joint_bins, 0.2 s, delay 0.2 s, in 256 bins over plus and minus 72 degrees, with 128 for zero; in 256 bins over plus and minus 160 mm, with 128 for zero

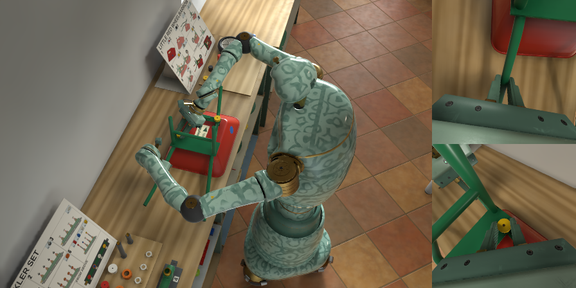R joints 104 27 -105 106 -128 48 28, 538 17 958, 40 51 -76, 79 -61 0, 26. L joints 86 38 -84 79 -109 91 -87, 562 178 897, -5 -34 -94, -99 14 0, 15. Torso joints 291. Base. Camera 68 1038 2391, 17 -57 -80, -96 -30 0

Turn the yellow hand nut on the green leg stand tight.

128 128 128 129 127 129 129 0 128 128 128 128 128 128 128 1 128 128 128 128
